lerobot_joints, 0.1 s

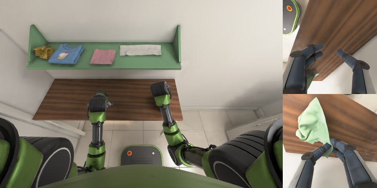R joints -22 2 126 -37 -107 -105, 482 -112 960, 22 18 -96, -43 90 7, 0, tips 0 -4 145, 12 2 147, -12 2 147. L joints -1 -16 137 -18 -69 -147, 456 238 947, 31 -6 -95, 84 49 24, 35, tips 0 27 145, 12 -25 146, -12 -25 147. Torso joints 626. Base. Camera 101 1 1617, 52 0 -85, 0 -100 0
{"right_j1.pos": -22.2, "right_j2.pos": 2.5, "right_j3.pos": 126.2, "right_j4.pos": -36.9, "right_j5.pos": -106.8, "right_j6.pos": -104.9, "right_grip.pos": 0, "right_thumb_x.pos": 0.0, "right_thumb_y.pos": -4.4, "right_thumb_z.pos": 145.5, "right_index_x.pos": 11.5, "right_index_y.pos": 2.0, "right_index_z.pos": 147.0, "right_middle_x.pos": -11.5, "right_middle_y.pos": 2.5, "right_middle_z.pos": 147.5, "left_j1.pos": -1.2, "left_j2.pos": -15.8, "left_j3.pos": 137.2, "left_j4.pos": -18.1, "left_j5.pos": -68.9, "left_j6.pos": -147.1, "left_grip.pos": 28, "left_thumb_x.pos": 0.0, "left_thumb_y.pos": 26.8, "left_thumb_z.pos": 145.5, "left_index_x.pos": 11.5, "left_index_y.pos": -25.2, "left_index_z.pos": 146.3, "left_middle_x.pos": -11.5, "left_middle_y.pos": -25.3, "left_middle_z.pos": 146.8, "t1.pos": 625.6, "forward.pos": 0.0, "left.pos": 0.0, "turn_left.pos": 0.0}

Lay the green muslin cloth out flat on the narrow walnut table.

{"right_j1.pos": -23.9, "right_j2.pos": 3.3, "right_j3.pos": 125.7, "right_j4.pos": -38.0, "right_j5.pos": -107.5, "right_j6.pos": -105.0, "right_grip.pos": 0, "right_thumb_x.pos": 0.0, "right_thumb_y.pos": 18.4, "right_thumb_z.pos": 132.1, "right_index_x.pos": 11.5, "right_index_y.pos": -16.6, "right_index_z.pos": 136.9, "right_middle_x.pos": -11.5, "right_middle_y.pos": -17.3, "right_middle_z.pos": 136.9, "left_j1.pos": 0.0, "left_j2.pos": -15.6, "left_j3.pos": 136.9, "left_j4.pos": -17.8, "left_j5.pos": -68.8, "left_j6.pos": -147.5, "left_grip.pos": 28, "left_thumb_x.pos": 0.0, "left_thumb_y.pos": 27.3, "left_thumb_z.pos": 145.3, "left_index_x.pos": 11.5, "left_index_y.pos": -26.1, "left_index_z.pos": 146.5, "left_middle_x.pos": -11.5, "left_middle_y.pos": -25.6, "left_middle_z.pos": 146.7, "t1.pos": 625.6, "forward.pos": 0.0, "left.pos": -0.1, "turn_left.pos": 0.0}
